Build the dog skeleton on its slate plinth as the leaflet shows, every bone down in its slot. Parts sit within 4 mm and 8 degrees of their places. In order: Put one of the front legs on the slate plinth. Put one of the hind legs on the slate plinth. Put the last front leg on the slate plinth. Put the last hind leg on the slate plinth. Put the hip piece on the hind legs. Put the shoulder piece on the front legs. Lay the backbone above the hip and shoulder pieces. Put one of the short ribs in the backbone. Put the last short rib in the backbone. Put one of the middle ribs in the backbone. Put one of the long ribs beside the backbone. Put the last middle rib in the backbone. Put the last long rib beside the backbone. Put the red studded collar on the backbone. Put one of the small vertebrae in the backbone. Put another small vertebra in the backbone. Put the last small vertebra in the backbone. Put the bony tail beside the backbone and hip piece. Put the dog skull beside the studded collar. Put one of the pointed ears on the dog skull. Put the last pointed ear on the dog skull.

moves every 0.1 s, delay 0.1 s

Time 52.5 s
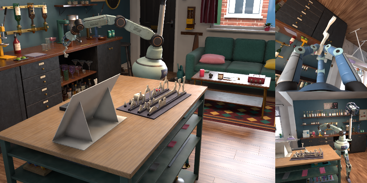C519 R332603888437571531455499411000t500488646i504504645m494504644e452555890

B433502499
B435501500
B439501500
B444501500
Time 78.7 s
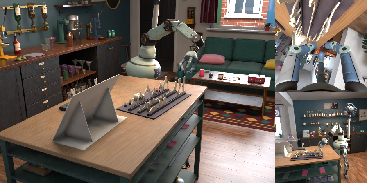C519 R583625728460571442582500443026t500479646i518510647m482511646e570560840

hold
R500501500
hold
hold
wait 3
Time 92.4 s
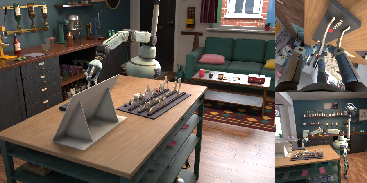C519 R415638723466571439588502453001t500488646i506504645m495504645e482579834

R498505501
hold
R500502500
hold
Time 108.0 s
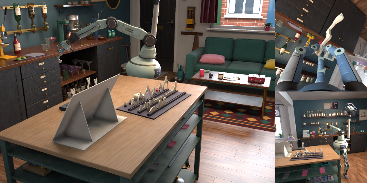C519 R316624917426555538454500411000t500488646i504505644m494503646e443559901

Rt502527482
Rt502527482
Rt502527481
Rt502527482m524479477
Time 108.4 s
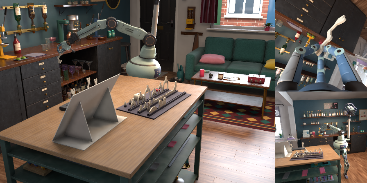C519 R316624917426555538454500411001t500488646i502505643m493502646e443560901

Rt502527482i478483479
Rt502527481m526481476
Rt502527481 B496500500
Rt502527481 B486500501
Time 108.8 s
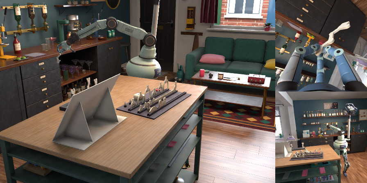C519 R316624917426555538454500411001t500488646i500505642m491501647e443560901

Rt502527482 B471501501
Rt502527482m527482476 B457501501
Rt502527482 B447501502
R498502501t502527482 B442501502
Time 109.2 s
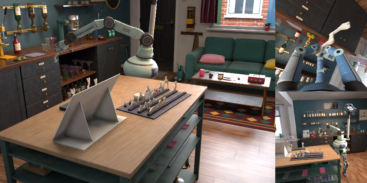C519 R304624923426555538454500411001t500488646i500505642m491501647e428560909

Rt502527482 B441501502
Rt502527482m528483476 B446501502
Rt502527482 B455501502
Rt502527482 B467500501
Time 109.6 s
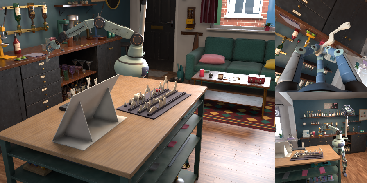C519 R284624933426555538455500411001t500488646i500505642m491502647e412560917

Rt502527482 B481500501
Rt502527482 B494500502
Rt502527482m528484476 B498500505
Rt501527482 B496500512
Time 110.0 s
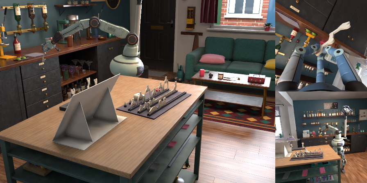C519 R275624936425555537455500411001t500488646i500505642m491502647e403559921

Rt501527482m529484476 B491500519
Rt501527482 B487500526
Rt501527482 B483500533
Rt501527482 B480500540
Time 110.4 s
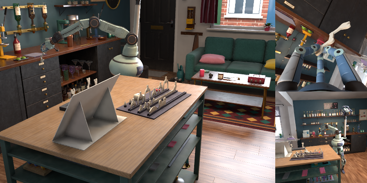C519 R272624924423555532461500408001t500489646i500505642m492502647e400560917

Rt501527482 B477500546
Rt501527482m529485476 B475499551
B472499557
B469499562
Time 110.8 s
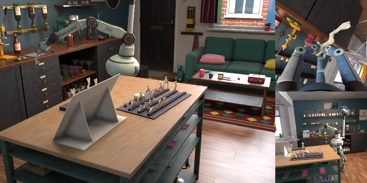C519 R267624897419555521474500403001t500489646i500505642m492502647e394559908

B467499566
B465499571
B464498573
B462498578
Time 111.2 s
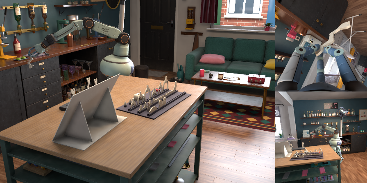C519 R265624858417555504494500400001t500489646i500505642m492502647e387560893

Rt501527482i480483480m530486475 B461498579
B460498581
B459498583
B459497585
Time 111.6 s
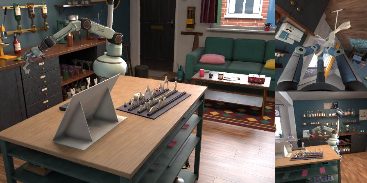C519 R274624812418555484519500402001t500489646i500506642m492502647e384560876

B458497585
B458498585
B459498584
B459498583
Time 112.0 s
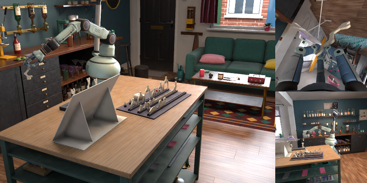C519 R292624772424555467540500408001t500489646i500506642m492502647e385560862

Rt501527482m531487475 B461498580
B461498580
B463498575
Rt501526482m532484472 B465498571
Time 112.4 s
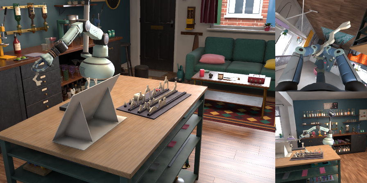C519 R321624735434555449561500421001t500489646i500506642m492502647e389560844

Rt501526482 B467498568
Rt501526482 B469499563
Rt501526482 B472499558
Rt501526482 B474500553
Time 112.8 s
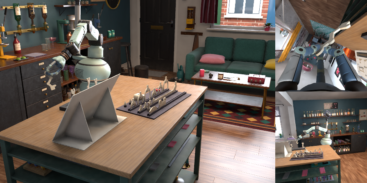C519 R356624707448555435578500437001t500489646i500506642m492502647e398560828

Rt501526483 B477500547
B479500542
B483499535
B486500529
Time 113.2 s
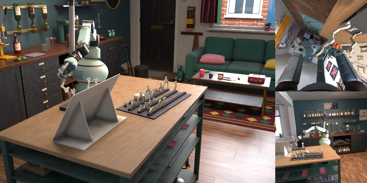C519 R377624696456555429585500447001t500489646i500506642m492502647e403560822

B489500523
B492500516
B496500508
B495500502
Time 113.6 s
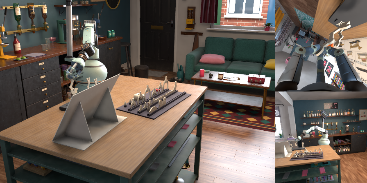C519 R391624690462555426589500454001t500489646i500506642m492502647e407560818

B485497499
B470495499
B458493500
B457492500
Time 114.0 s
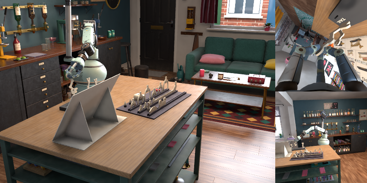C519 R389623686462555426589500454001t500489646i500506642m492502647e405559812

B466494499
B482497499
hold
Rt501526484m532484471
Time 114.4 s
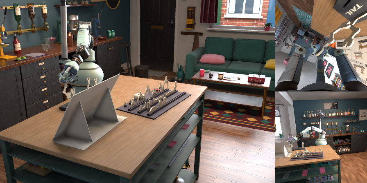C519 R384625670462555426589500454001t500489646i500506642m492502647e400560798

hold
hold
hold
hold
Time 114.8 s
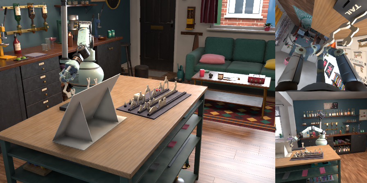C519 R384624671461555426589500454001t500489646i500506642m492502647e401560798

hold
R502503499
R504507497
R506512496499500500500
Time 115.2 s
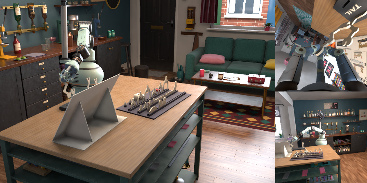C519 R385625671461555426589500454001t500489646i500506642m492502647e401561798

R508515496
R506515497
R503511498
R501506500
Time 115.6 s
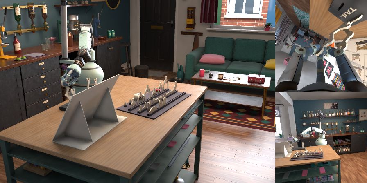C519 R387631669461555426589499453001t500489646i500506642m492502647e402566796

hold
Rt501525483m533484470
hold
Rt501525483m531484472
Rt501525484
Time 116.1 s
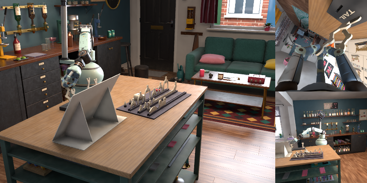C519 R387632669461555426589499454001t500489646i500506642m492502647e402566796

Rt501525484
Rt501525484
Rt501525484
Rt501525484
R500500500500499501500
R500499500500498503500
R500499500501497507500
R501498500503495511500
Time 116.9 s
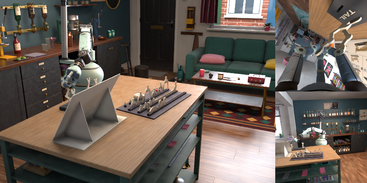C519 R387631669461553425589502455001t500489646i500506642m492502646e403566796

R501498501504494514500
R501498501504494515500
R501498501504494515500
R501498501503495513500
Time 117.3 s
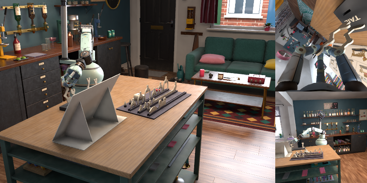C519 R388631669458550424591521463001t500489646i500506642m492502646e404566796

R501498500502496509500
R501499500501498505500
R500500500
R500501500500500500500t501525484m532484471
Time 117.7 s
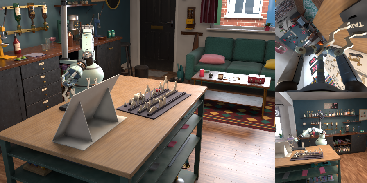C519 R388630670455546424588535469001t500489646i500506642m492502646e405566796

hold
hold
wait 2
R498510502499499497500
R496519503498499496500
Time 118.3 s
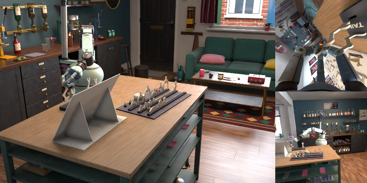C519 R388631670456546423589534469001t500489646i500506642m492502646e404566796

R496516501498500497500t501524485
R499509500
R500504500
hold
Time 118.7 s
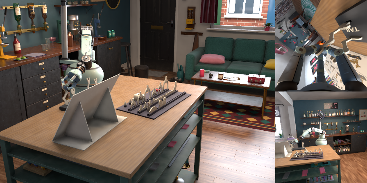C519 R387636670458546422590530469001t500489646i500506642m492502646e404568795

R498501501
R497501501
R497500502
R498501502
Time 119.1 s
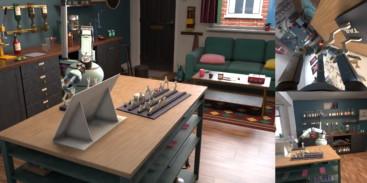C519 R386637670458546422590530469001t500489646i500506642m492502646e404568795

R501502500501500501500
R503503498
R503503498t501524485m532485473
Rt501524485
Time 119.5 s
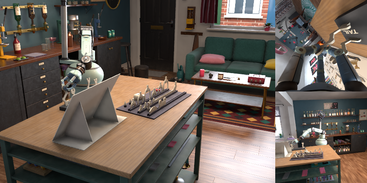C519 R386638670457547423590531469001t500489646i500506642m492502646e404569795

Rt501524485
Rt501524485
R501500500500500501500t501524485
R502502499t501524485
R502504499501500502500t501524485
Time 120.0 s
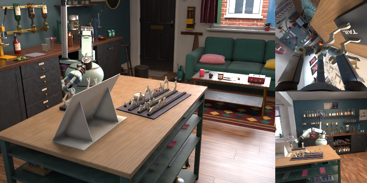C519 R387638670457547423590532469001t500489646i500506642m492502647e404569795

R502505499501500502500t501524485
R503506499501500502500t501524485
R502505499t501524485
R501503499t501524485
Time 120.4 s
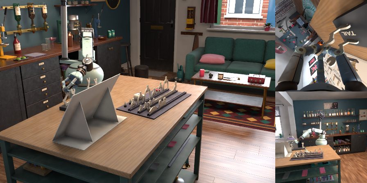C519 R388640670455546423589535470001t500489646i500506642m492502647e405572794

R500501500t501524485
Rt501524485
Rt501524485
Rt501524485
Rt501519490i484487486m525488481
Rt500507497i494495496m509495495
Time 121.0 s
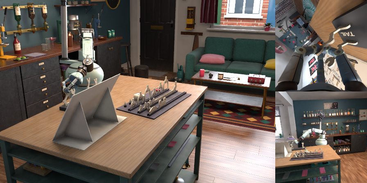C519 R388641670455546423589535470001t500488646i500506642m492502647e405572794

Rt500499500i501500500m499500500
Rt500497499i503502500m498502500
Rt500496499i504502500m497503499
Rt500484499i518507502m486510499
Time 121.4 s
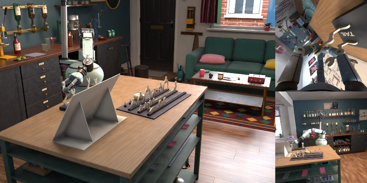C519 R388641670455546423589535470007t500485646i502508642m489503647e405572794

Rt500478499i522509504m484512500
Rt500486500i521507503
Rt500496500i513504502
hold
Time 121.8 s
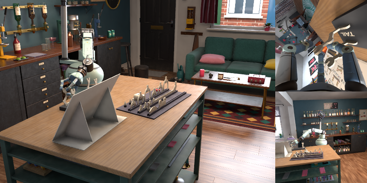C519 R388641670456546423589535470043t500466646i522515646m474514647e405572794

hold
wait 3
R501500500
hold
R502500499
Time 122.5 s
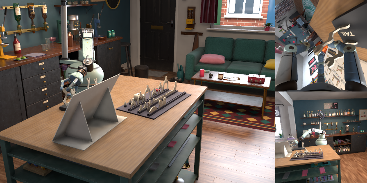C519 R388641670456546423589535470046t500469646i526516646m473515647e405573794

R502499499
R502499499
hold
R502500500
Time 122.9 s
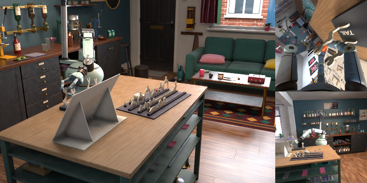C519 R389641669456546423589535470046t500469646i526516646m473515647e406573794

R502500500
R502499500
R502498500
R502496502
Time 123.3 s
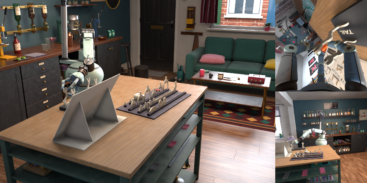C519 R390640669456546423589535470046t500469646i526516646m473515647e406573794

R504490506
R506482510
R507478513
R507477513
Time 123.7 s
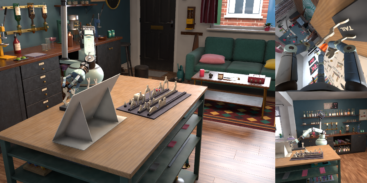C519 R392634673456546423589535470046t500469646i526516646m473515647e407565797

R505481511
R504487508
R502493504
hold
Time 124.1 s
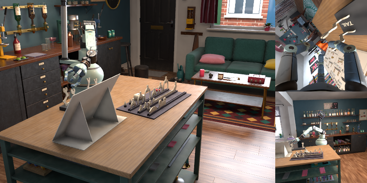C519 R394628677456546423589535470046t500469646i526516646m473515647e408558800

R500499500
hold
hold
hold
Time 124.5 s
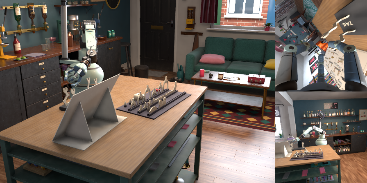C519 R394627677456546423589535470046t500469646i526516646m473515647e408558800

R503500506501500500500t500510500i492495500m505497499
R507500514501501499500
R514499526502501498500t500504500i496497500m505498499
R520498536503502497500t500503500i497498500m504498500
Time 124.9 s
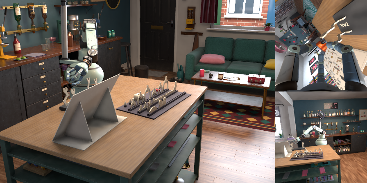C519 R397627683456548424589534470032t500477646i520512646m477513646e410553804

R524497544504502497500t500502500m504498500
R525498548504502496500
R526498550505503496500t500502499i497498499m502499499
R526498550505503496500t500508497i490494496m509495496
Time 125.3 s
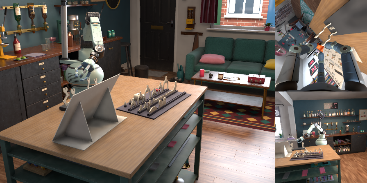C519 R408626703456555428590531469027t500479646i518511646m480511646e416541814

R526499549505503496500t500502499i497498499m503499499
R526499549505503496500t500506498i493496497m508496497
R526498549505503496500t500496502i505503502m497502502
R526498549505503496500
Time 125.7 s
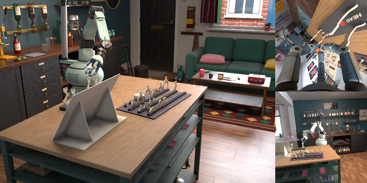C519 R419626724457561433590527467015t500484645i512507644m486508644e421531827

R526499549505503496500m495502503
R526499549505502496500
R527498550505502496500
R527498549504503496500
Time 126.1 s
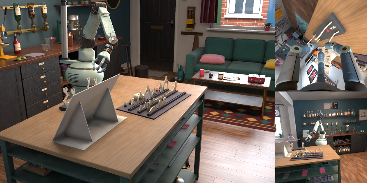C519 R431625745459568439591524466025t500479646i518510646m482510647e425524839

R527499549504503496500
R526500549505503496500
R526500549505503496500
R527500550505503496500
